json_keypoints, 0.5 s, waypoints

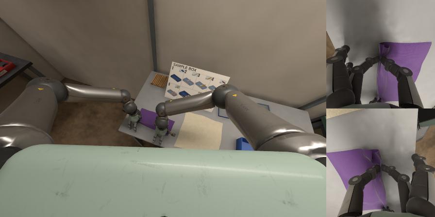R 346 16 26, 1 0 -100, -90 44 -1, 0, tips 0 -9 145, 23 78 145, 0 8 147, -23 87 142. L 433 206 26, 0 -2 -100, 91 -42 1, 0, tips 0 8 145, 23 -77 145, 0 -8 147, -23 -78 145. Base. Camera 121 3 824, 47 1 -88, 3 -100 0
{"right": {"points": [345.1, 15.9, 146.2, 355.0, 11.1, 26.3, 337.1, 19.9, 26.1], "thumb": [0.0, -9.4, 145.1], "index": [23.0, 77.5, 145.2], "middle": [0.0, 7.6, 146.6], "ring": [-23.0, 86.6, 141.5]}, "left": {"points": [432.8, 207.9, 145.8, 442.4, 201.8, 26.0, 424.2, 210.3, 25.8], "thumb": [0.0, 8.5, 144.7], "index": [23.0, -77.4, 145.0], "middle": [0.0, -8.2, 146.6], "ring": [-23.0, -77.5, 145.5]}, "base": [0.0, 0.0, 0.000]}

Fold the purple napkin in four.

{"right": {"points": [345.0, 16.7, 146.4, 363.9, 7.4, 26.6, 328.0, 25.1, 26.2], "thumb": [0.0, -20.9, 144.7], "index": [23.0, 99.8, 132.3], "middle": [0.0, 18.4, 146.1], "ring": [-23.0, 98.5, 131.9]}, "left": {"points": [432.6, 208.2, 146.0, 451.3, 197.9, 26.2, 415.1, 214.8, 25.8], "thumb": [0.0, 20.2, 145.2], "index": [23.0, -99.8, 131.9], "middle": [0.0, -18.9, 147.0], "ring": [-23.0, -97.2, 133.9]}}
